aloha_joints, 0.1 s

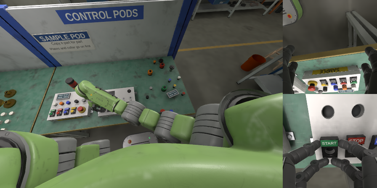R joints -53 29 31 36 142 123 -76, 387 249 71, -10 0 -100, -5 -100 0, 30, tips 18 -24 146, 18 23 146, -18 9 142, -18 -9 142. L joints 91 -14 59 69 96 -165 -113, 151 576 124, 31 -9 -95, 28 96 0, 126, tips 18 74 147, 18 -74 147, -18 -74 147, -18 74 147. Torso joints 740. Base. Head -10 62. Camera 95 -8 768, 46 -8 -88, -18 -98 0
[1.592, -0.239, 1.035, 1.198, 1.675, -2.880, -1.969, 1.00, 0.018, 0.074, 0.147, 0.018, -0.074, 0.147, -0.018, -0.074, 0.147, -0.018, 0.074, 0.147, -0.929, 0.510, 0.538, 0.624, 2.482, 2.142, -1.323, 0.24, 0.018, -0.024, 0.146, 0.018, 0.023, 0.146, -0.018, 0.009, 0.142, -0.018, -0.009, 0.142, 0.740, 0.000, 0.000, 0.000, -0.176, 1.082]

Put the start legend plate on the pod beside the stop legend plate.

[1.592, -0.239, 1.035, 1.198, 1.675, -2.880, -1.969, 1.00, 0.018, 0.074, 0.147, 0.018, -0.074, 0.147, -0.018, -0.074, 0.147, -0.018, 0.074, 0.147, -0.930, 0.511, 0.540, 0.624, 2.481, 2.145, -1.324, 0.25, 0.018, -0.025, 0.146, 0.018, 0.024, 0.146, -0.018, 0.010, 0.142, -0.018, -0.011, 0.142, 0.740, 0.000, 0.000, 0.000, -0.175, 1.082]
